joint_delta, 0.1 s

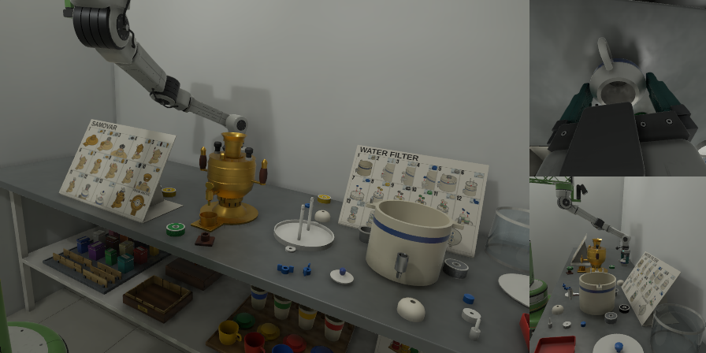R joints -21 63 93 45 -72 -69 -43, 908 -81 49, 0 0 -100, 27 -96 0, 94. Torso joints 508. Base. Camera -313 -831 469, 86 42 -28, 46 -88 9

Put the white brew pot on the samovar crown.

R503501501498503499497460 B500500500
